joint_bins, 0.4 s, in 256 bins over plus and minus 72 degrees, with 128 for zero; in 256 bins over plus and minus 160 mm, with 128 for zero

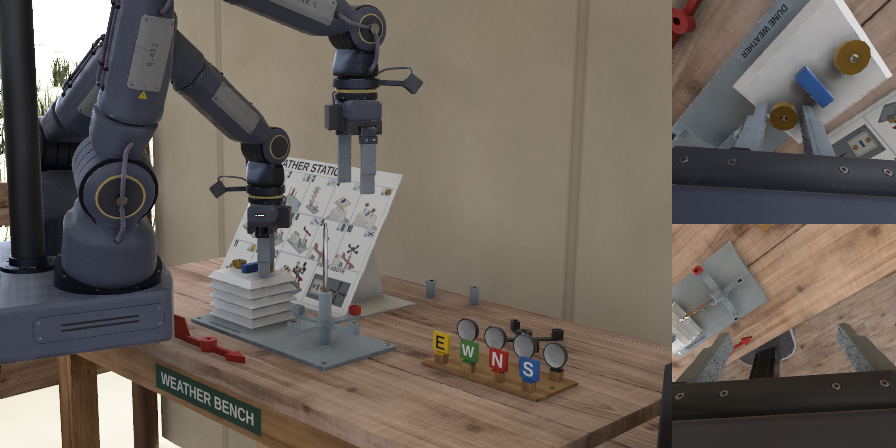R joints 7 8 5 102 -22 71 17, 401 -301 315, 0 0 -100, -21 -98 0, 110. L joints -72 72 -63 109 57 51 130, 391 15 112, 0 0 -100, 56 83 0, 34. Torso joints 577. Base. Camera -310 -1598 533, 45 87 -19, 89 -46 0

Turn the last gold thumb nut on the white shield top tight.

128 128 128 128 128 128 128 255 126 132 124 128 132 132 149 79 127 128 128 128
